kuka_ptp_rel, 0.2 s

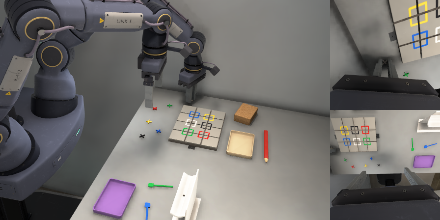R joints -33 38 9 78 -21 79 47, 444 38 204, 0 0 -100, 0 -100 0, 110. L joints 13 39 -1 85 -24 53 -25, 521 335 18, 0 0 -100, -44 -90 0, 15. Torso joints 429. Camera 642 -853 755, -15 82 -56, 98 20 3

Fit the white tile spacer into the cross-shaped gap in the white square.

L: PTP_REL {A1 -1.17, A2 -0.93, A3 0.44, A4 -0.29, A5 0.08, A6 1.81, A7 -0.04}
L: GRIP(0.0)
